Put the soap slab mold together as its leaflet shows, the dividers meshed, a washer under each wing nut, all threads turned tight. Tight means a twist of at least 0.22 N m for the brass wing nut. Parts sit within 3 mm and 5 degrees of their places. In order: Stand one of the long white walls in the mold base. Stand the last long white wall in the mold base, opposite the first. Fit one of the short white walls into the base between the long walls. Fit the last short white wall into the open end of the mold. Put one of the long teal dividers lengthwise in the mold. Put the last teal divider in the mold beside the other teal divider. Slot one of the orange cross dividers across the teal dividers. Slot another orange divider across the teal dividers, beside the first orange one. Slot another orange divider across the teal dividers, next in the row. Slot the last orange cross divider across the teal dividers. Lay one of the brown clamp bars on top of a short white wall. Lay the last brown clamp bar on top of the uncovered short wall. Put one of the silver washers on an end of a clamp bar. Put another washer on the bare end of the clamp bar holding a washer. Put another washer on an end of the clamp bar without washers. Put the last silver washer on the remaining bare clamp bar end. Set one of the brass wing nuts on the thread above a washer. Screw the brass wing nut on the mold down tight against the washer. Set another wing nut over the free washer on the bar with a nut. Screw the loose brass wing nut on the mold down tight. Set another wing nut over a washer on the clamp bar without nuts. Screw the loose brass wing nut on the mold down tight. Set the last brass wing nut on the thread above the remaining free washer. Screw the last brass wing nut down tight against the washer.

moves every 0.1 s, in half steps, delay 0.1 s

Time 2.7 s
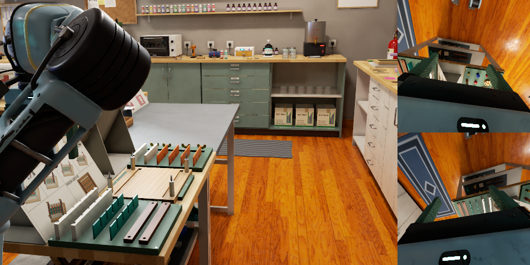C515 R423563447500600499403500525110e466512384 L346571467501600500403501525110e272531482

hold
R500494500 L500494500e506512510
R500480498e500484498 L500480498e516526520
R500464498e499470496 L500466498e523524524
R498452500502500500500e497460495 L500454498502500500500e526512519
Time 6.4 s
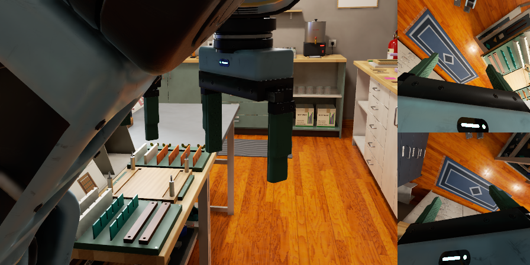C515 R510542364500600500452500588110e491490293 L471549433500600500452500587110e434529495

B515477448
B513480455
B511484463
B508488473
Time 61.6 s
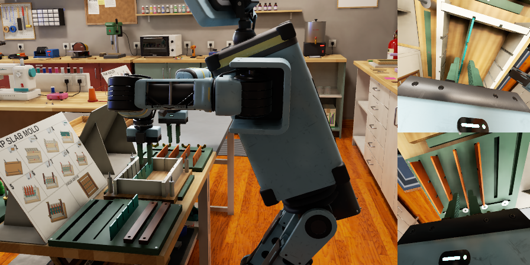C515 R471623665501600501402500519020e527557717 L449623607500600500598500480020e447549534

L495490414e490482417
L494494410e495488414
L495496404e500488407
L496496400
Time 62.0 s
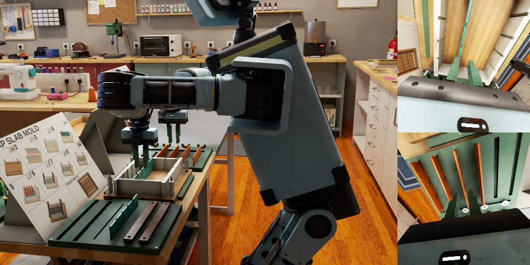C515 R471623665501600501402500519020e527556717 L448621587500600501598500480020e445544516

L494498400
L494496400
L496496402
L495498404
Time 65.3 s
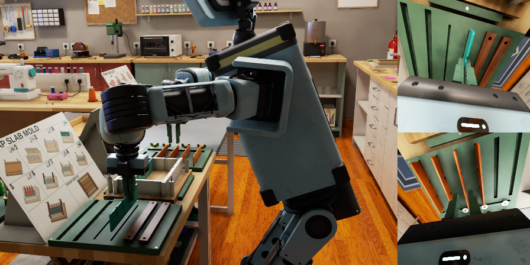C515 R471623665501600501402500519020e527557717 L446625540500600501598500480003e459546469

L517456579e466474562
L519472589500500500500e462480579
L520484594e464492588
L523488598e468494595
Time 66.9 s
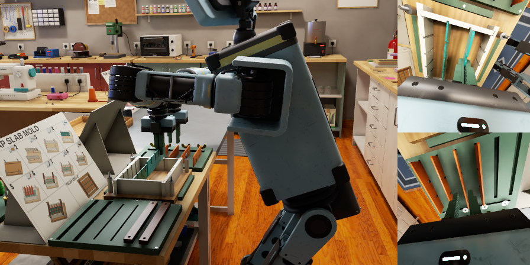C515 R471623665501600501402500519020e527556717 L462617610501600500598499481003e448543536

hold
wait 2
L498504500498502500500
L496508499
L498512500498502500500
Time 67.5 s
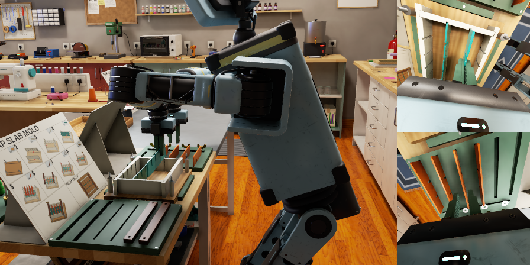C515 R471623665501600501402500519020e527556717 L462618610501600500598499480003e448544537

L498510500
L500510500
L500508500
hold
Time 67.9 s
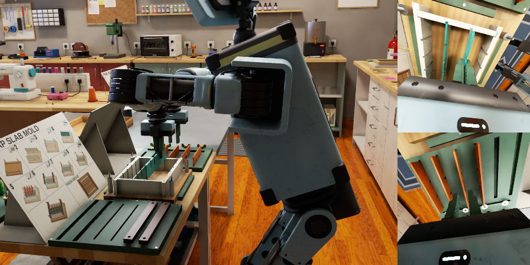C515 R471623665501600501402500519020e527556717 L461620610501600499598499479003e449545538

L500504498
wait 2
L498500500
L498496500
hold
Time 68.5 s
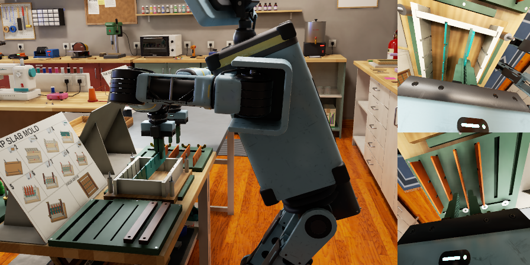C515 R471623665501600501402500519020e527556717 L461620610501600498598499479003e449545538

L500498498
L502500499
L504500499
L502502500
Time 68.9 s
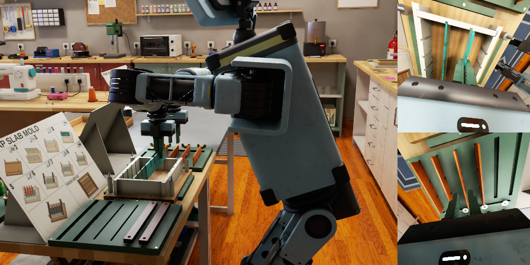C515 R471623665501600501402500519020e527556717 L461620610501600499598499479003e448545537

L499502504
L498502501
hold
L499500496
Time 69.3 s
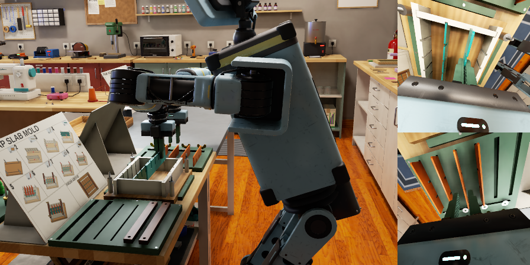C515 R471623665501600501402500519020e527556717 L461620610501600499598498479003e449545538

hold
L498502500
L500504502
hold
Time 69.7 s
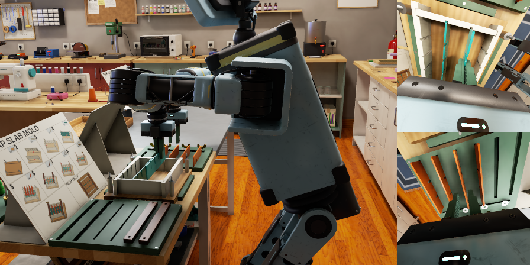C515 R471623665501600501402500519020e527556717 L461620610501600499598499479003e448545537

hold
hold
L500510500
L500522500
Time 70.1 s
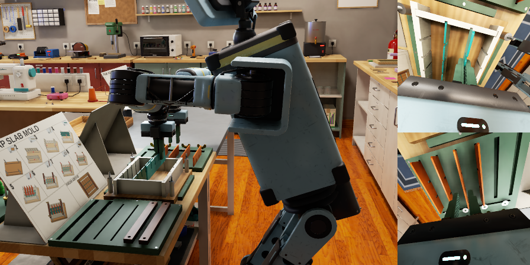C515 R471623665501600501402500519020e527556717 L461621610501600499598499479003e448546537

L500530502
L500536502
L500534500
L500528500
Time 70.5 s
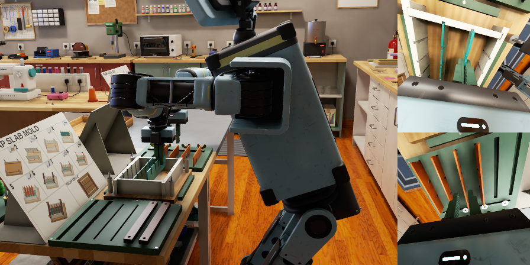C515 R471623665501600501402500519020e527556717 L461627610501600499598498479003e449549538

L500520500
L500514500500500500517
L498508500
hold
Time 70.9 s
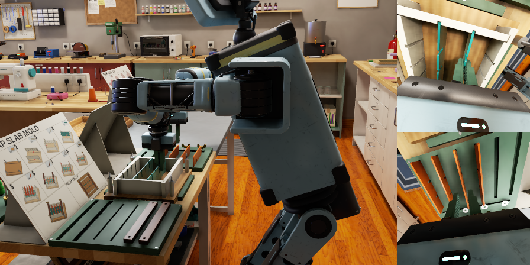C515 R471623665501600501402500519020e527556717 L461632610501600499598499479011e449552539

hold
hold
hold
hold
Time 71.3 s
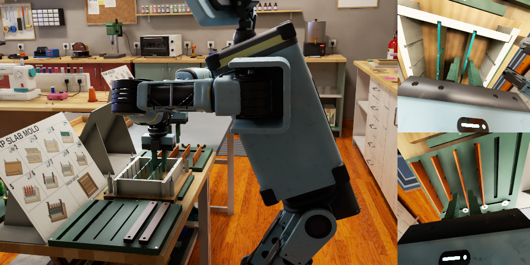C515 R471623665501600501402500519020e527556717 L461632610501600499598498479020e449552539

hold
L500498500
L500486500
R500500498 L501474494
R498504491 L499468473
R496508484 L495466447500500500510
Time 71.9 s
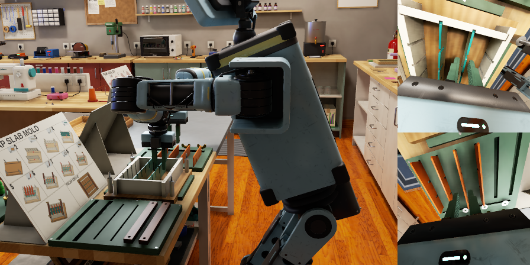C515 R471623665501600501402500519020e527556717 L461629610501600499598498479020e449551538

R496512483 L493476428
R498512485 L494488418e488476423
R498508491 L496496410500500500500
L495496404
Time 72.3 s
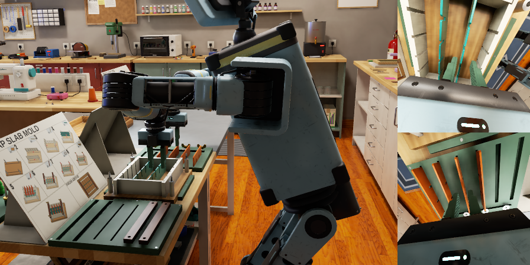C515 R470625662501600501402501519020e524558715 L460624595501600500598499479030e446545524

L494500400500498500500
L493500397
L493500395e517488397
L493498395e526488397
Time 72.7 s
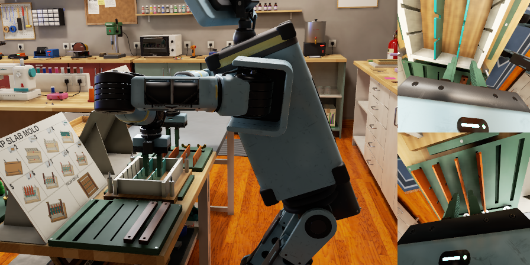C515 R470625661501600501402500519020e524558715 L459623573501600501598500480030e446543502

L493498395e534494395
L493498397e542498397
L495500404e546498406
L495504412e548498415
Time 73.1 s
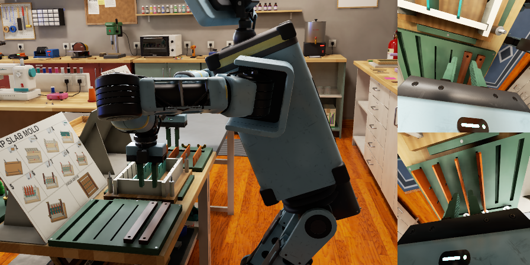C515 R470625661501600501402500519020e524558715 L458623551501600501598500480030e454542478

L495512422e547506427
L495520431500500500500e546514439
L497528454e527512466
L500526477e509508490
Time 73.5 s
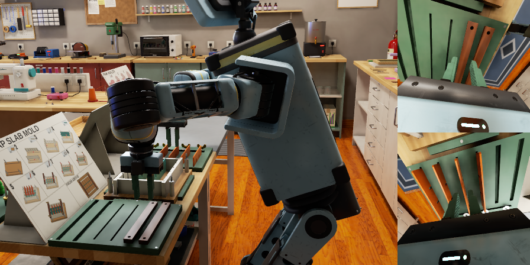C515 R470625661501600501402500519020e524558715 L456625533500600501598500480030e464543461

L500514494e503510495
L498502500e502506499
Le500502500
hold
